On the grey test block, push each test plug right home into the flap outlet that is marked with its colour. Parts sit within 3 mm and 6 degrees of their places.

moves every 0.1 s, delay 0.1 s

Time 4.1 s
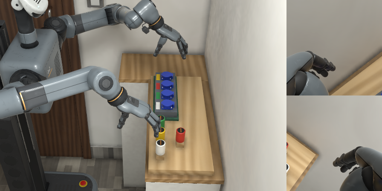C539 R501717479499600500600501495096t517487622i529606624m506607625r482607621e390679455 L533718589500600501400500506096t517513622i529394623m506393625r482393621e470712664

hold
B496500500
B484500500
B469500500
B456500500
B447500500
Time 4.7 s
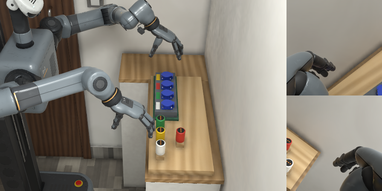C539 R493718479499600500600501495096t517487622i529606623m506607625r482607621e383679455 L525719590499600501400499506096t517513622i529394623m506393625r482393621e464712664

B442500500
B443500500
B448500500
B458500500
B471500500
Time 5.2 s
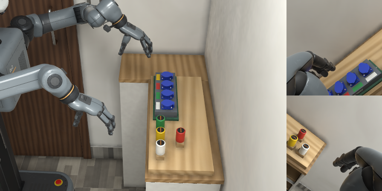C539 R462717481500600500600500495096t517487622i529606623m506607625r482607621e354679457 L494718591500600501400500506096t517513622i529394623m506393625r482393621e434712666

B486500499
B496500495
B501500485
B501500471
R498499498 L498499498 B500500458
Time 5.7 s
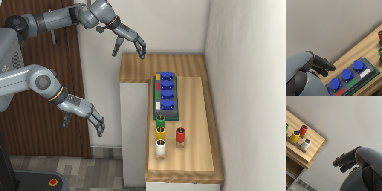C539 R455717479499600500600501492096t517487622i529606623m506607625r482607621e344679457 L490718588500600500400500508096t517513622i529394623m506393625r482393621e428712665

B500500447
R496499498 L497498497 B500500439
B500500432
L502501500 B500500427
R500500500 B500500423
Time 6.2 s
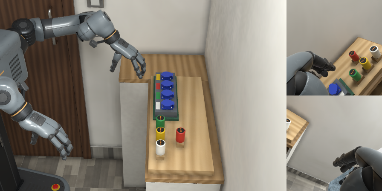C539 R433717458499600500596501473096t517487622i529606623m506607625r482607621e320679459 L489718558500600501404500527096t517513622i529394623m506393625r482393621e444712644

B500500422
B500500423
B500500426
B500500431
B500500439
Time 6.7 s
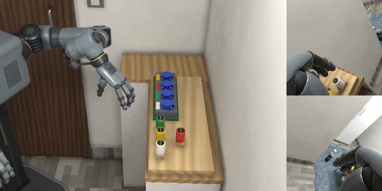C539 R392717434499600500583501445096t517487622i529606623m506607625r482607621e288679469 L476718513500600501417500555096t517513622i529394623m506393625r482393621e459712612

B500500448
B500500459
R501500501 B500500471
R502500501 L501500502 B500500484
R503500501 L502500503 B501500497
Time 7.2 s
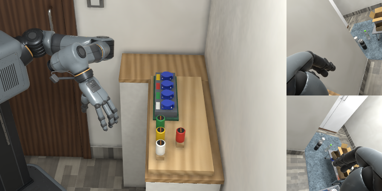C539 R369717427500600500573500432096t517487622i529606623m506607625r482607621e269679480 L464718491500600501427500568096t517513622i529394623m506393625r482393621e464712589

B506500511
B514500525
R503500500 L503501499 B523501539
R505501499 B530501550
L505503500 B536502560
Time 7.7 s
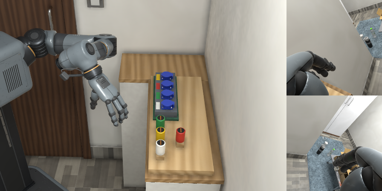C539 R381717426500600500577500437096t517487622i529606623m506607625r482607621e279679472 L473717496501600501423500564096t517513622i529394623m506393625r482393621e467712593

B541503567
R502500501 B545503573
B546503573
B546503574
B544503572
